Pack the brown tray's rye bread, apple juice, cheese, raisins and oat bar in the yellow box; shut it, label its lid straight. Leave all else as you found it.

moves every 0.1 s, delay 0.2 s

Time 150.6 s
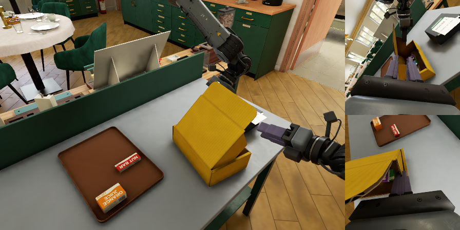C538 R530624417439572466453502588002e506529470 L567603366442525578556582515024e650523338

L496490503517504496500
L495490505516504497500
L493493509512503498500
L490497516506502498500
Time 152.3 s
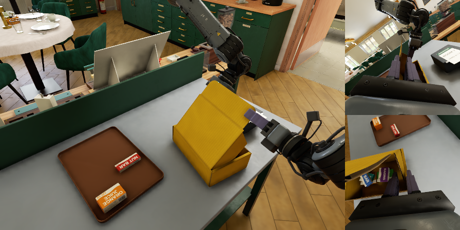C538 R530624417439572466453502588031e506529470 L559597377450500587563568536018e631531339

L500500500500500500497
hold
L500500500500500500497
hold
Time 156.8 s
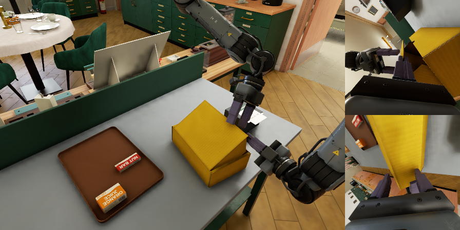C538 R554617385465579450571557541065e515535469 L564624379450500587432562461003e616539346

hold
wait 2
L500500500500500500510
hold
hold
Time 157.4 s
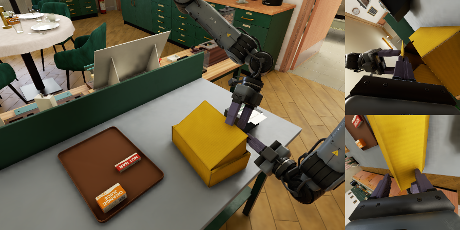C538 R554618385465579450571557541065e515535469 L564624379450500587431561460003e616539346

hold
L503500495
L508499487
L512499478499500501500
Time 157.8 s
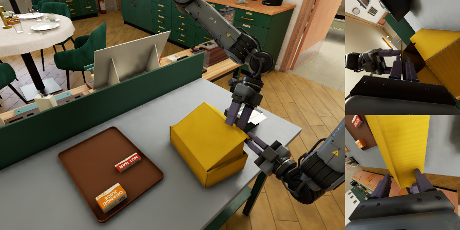C538 R554618385465579450571557541065e515535469 L564624379450500587431561460013e616539346

L513499471498501501500
L504499472495502501500
L488499475489503502500
L476498479485504503500
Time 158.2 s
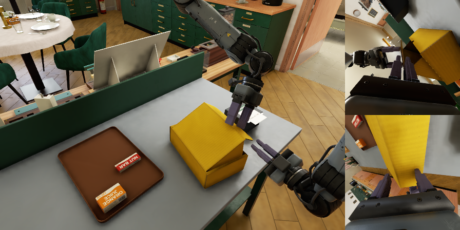C538 R554618385465579450571557541065e514535469 L569623369451502587430559459013e616538346

L471498482484504504500
L469499485484504504500
L469499486483504503500
L469498485483504503500
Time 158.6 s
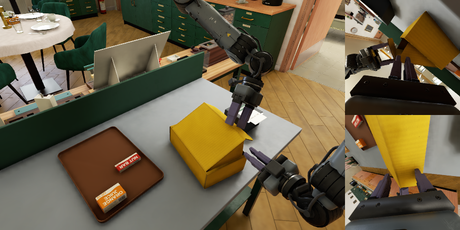C538 R554618385465579450571557541065e515535469 L559623360455519588425546452013e612532338

L469498485483504504500
L467501489483504504500
L465504493483504503500
L462508501484504503500
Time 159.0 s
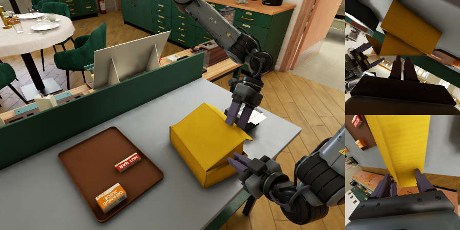C538 R554618385465579450571557541065e514535469 L545622353459539583420528447013e606524332

L459513509484504504500
L458517516485504503500
L459519519486504503500
L464517518488503503500
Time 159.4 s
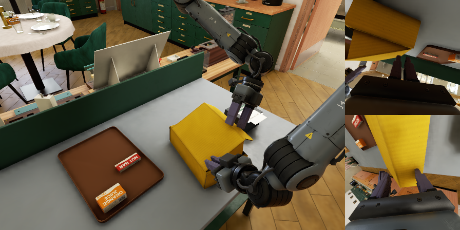C538 R554618385465579450571557541065e515535469 L528627355462556573416511448013e597521332

L474514514491502502500
L484508509494501501500
L493503504
hold
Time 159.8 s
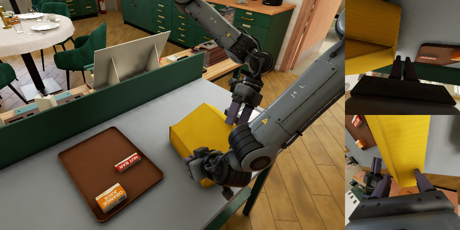C538 R554618385465579450571557541065e515535469 L514633361463566565413501451013e585524340

hold
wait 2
L499502502
L499503504
L499503506500501500500
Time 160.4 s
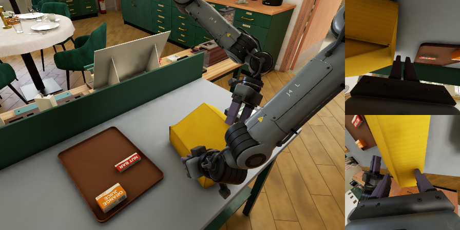C538 R554618385465579450571557541065e514535469 L513634362463567564413500451013e584524341

R499501499 L499504506
R496502498500501499500 L498504506500501500500
R494503496501501497500 L499504505500502500500
R492504496502501496500 L499503505
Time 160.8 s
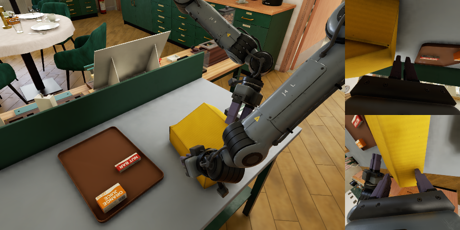C538 R554618385465579450571557541065e515535469 L512635364464567565413500451013e582525343

R492505496502501496500 L500503504
R492505496502501496500 L502502504
R492504495502501496500 L503503505
R492504495502501496500 L504503506
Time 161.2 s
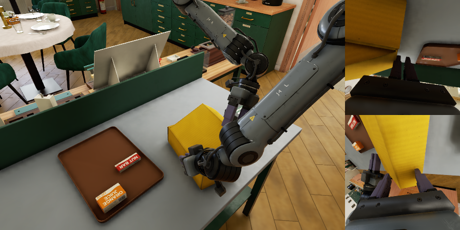C538 R551619383469583453575552541065e515537472 L512636366465567565412500453012e581526345

R492504495502501496500 L505503506
R491504495502501496500 L506503505
R492505496502500496500 L506503505
R492505496502500496500 L507503505
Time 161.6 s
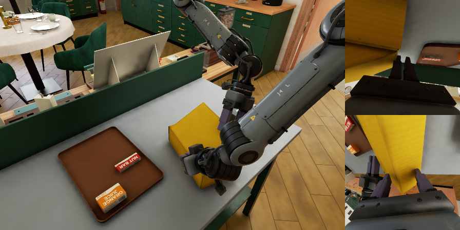C538 R548621381474586457579545542065e517539475 L512637366465567565412499453012e582526344

R493504496502500496500
hold
L504503503
hold
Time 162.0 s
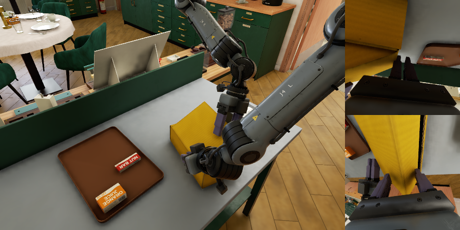C538 R545623380480590461582537544065e519541476 L513637367464567565412499453012e583526343

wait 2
R500505499499501499500
R501510500500501498500
R502511500
R503510500
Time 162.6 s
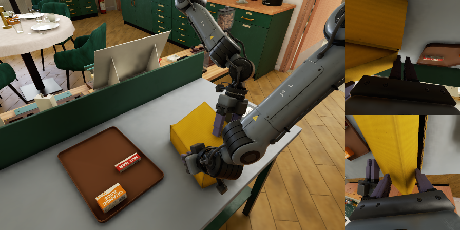C538 R545624380481590461582536544065e519541476 L513637367464567565412499453012e583526343

R507506503499500501500
R512502505498500502500
R517497508
R518495509499499502500 L502502501500500500500
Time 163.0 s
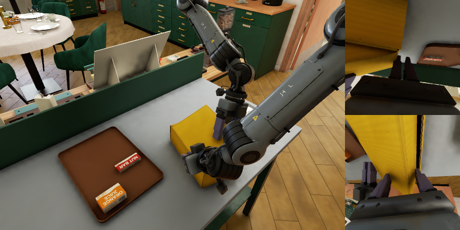C538 R546627380481590461583536543066e520541476 L514637367465567565412499453013e583526343

R515499507499500502500
R510506505499500503500
R507511504498500503500
R505514503498500503500
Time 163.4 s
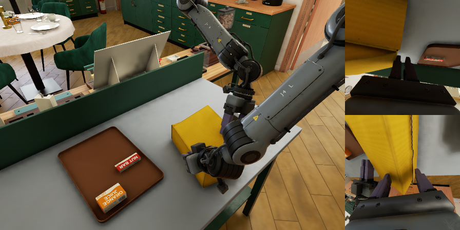C538 R552626384478588459581540542065e520542476 L514637368465567566412500453013e583526343

R504514502499500503500 L499500497
R503513501499500503500 L497497492
R502512501499500502500 L496493486500500500500
R502511500499500502500e505499492 L497489485
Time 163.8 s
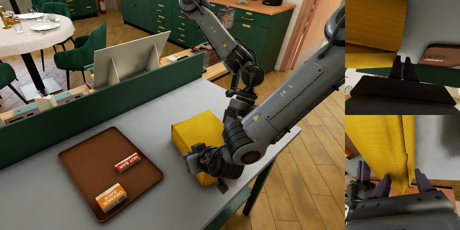C538 R554632385473586457579545541065e522541473 L514637368465567566412500453013e583526343

R501510500499500502500 L499486482
R501509500499500502500 L502485481
R501508500 L502485482
R501506500 L503487486
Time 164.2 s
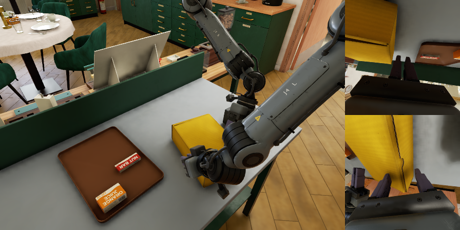C538 R555636385470584455577549540065e525541470 L513632361465567566412500453013e583523340

R501505500 L502490490
R501504500500500500500 L502494493
R500504500 L501497497
hold
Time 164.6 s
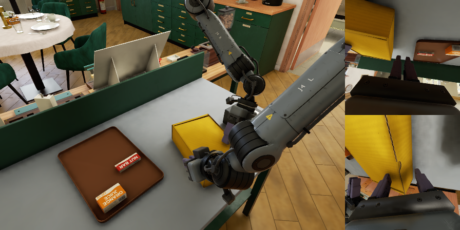C538 R555639385469583454577550540065e527542469 L514627354465567566412500453013e585519335

hold
hold
R500502501 L509501505501498496514e505495494
R500501501 L519501510502495492500e513492488
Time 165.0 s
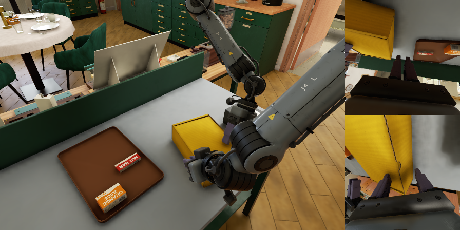C538 R555639385468583454576551540065e527542469 L514626354465567566412500453013e585518335

R500500501 L529501514503492489500
R500499500 L535501516504491487500
R500497500 L539501516505491485500
R500496500 L540500515505491485500
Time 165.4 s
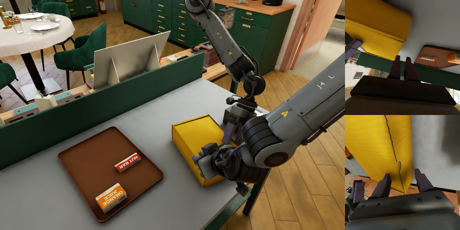C538 R555639385469583454576551540065e527542469 L524626359468569565417513446023e591516331

R500495500 L542500515504491485500
R501495500 L544499516504492484500
R500494500 L545499518504494483500e519493492
R499494500 L544499519505494484500e516494494
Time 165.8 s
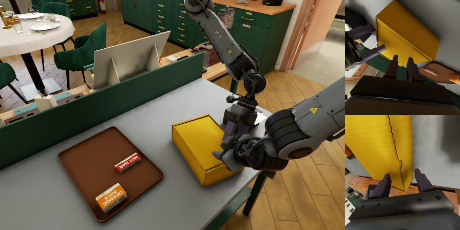C538 R555637385469584454577550540065e526541470 L542626366475571566431535436027e603514325

R499493500 L543499521505494484500
R500493500 L542501522505494483500
R500493500 L539502525506493484500
R500493500 L536503525506491486500
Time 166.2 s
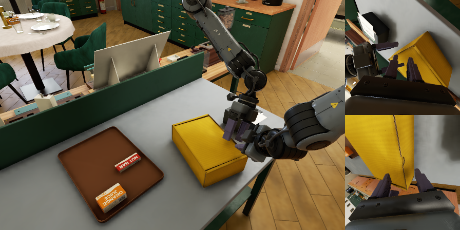C538 R555634385469583454577550540065e524541470 L561626375486571569449555434027e612511323

R501492500 L532504524506490487500
R500493500 L528505524507488488500
R499493500 L523506523507487490500
R500494500 L522506522507486491500
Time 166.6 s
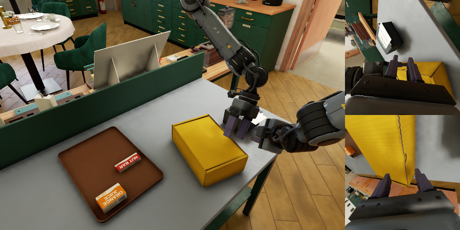C538 R555631385469584454577550540065e522540471 L576627386491566574472570434027e619514324

R500494500 L518506520507485493500
R500494500 L517507518507485494500e518508507
R499495500 L514507517507484495500e518509508
R499496500 L513506517507483496500e521509510
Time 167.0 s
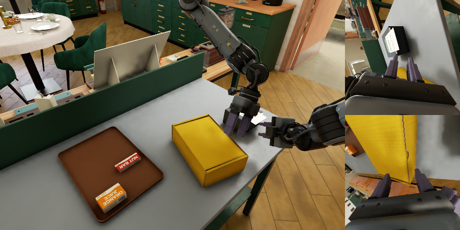C538 R555628385469584455577550540065e521540472 L585630396482559578496579439027e628518327

R501496500 L513506516507483497500
R501497500 L512505515506483498500
R500497500 L511505515506483498500
R500498500 L510505513506484498500
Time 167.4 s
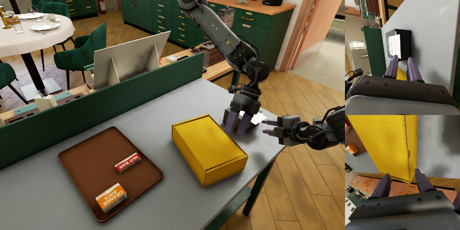C538 R555626385469584454577550540065e520540472 L591633403465552578515585449027e636522332

R500498500 L508503511505487499500
R500498500 L506502507503490499500
hold
L501501501
